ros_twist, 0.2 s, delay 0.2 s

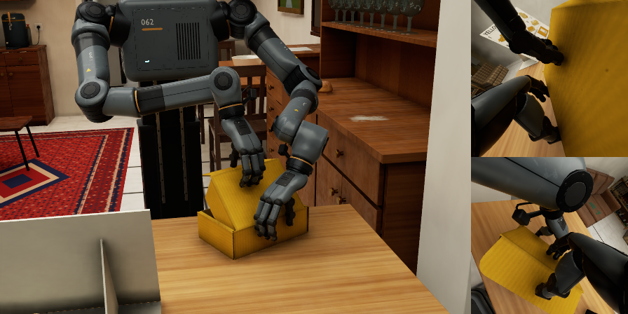R 519 106 168, -27 -10 -96, 89 35 -28, 66, tips 17 5 124, 27 87 125, 6 88 124, -16 88 121. L 619 157 57, 0 1 -100, -47 88 1, 70, tips 16 -3 123, 28 -90 124, 6 -90 124, -16 -90 121. Base. Camera 1692 -204 589, -93 23 -30, 25 97 -3

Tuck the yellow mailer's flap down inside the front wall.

right_twist: {linear: {x: 0.041, y: 0.014, z: -0.062}, angular: {x: 0.14, y: -0.39, z: 0.00}}
right_gripper: {position: 0.065}
right_thumb: {thumb_x: 0.000, thumb_y: 0.000, thumb_z: 0.000}
right_index: {index_x: 0.000, index_y: 0.000, index_z: 0.000}
right_middle: {middle_x: 0.000, middle_y: 0.000, middle_z: 0.000}
right_ring: {ring_x: 0.000, ring_y: 0.000, ring_z: 0.000}
left_twist: {linear: {x: 0.000, y: 0.000, z: 0.000}, angular: {x: 0.00, y: 0.00, z: 0.00}}
left_gripper: {position: 0.069}
left_thumb: {thumb_x: 0.000, thumb_y: 0.000, thumb_z: 0.000}
left_index: {index_x: 0.000, index_y: 0.000, index_z: 0.000}
left_middle: {middle_x: 0.000, middle_y: 0.000, middle_z: 0.000}
left_ring: {ring_x: 0.000, ring_y: 0.000, ring_z: 0.000}
cmd_vel: {linear: {x: 0.000, y: 0.000}, angular: {z: 0.00}}
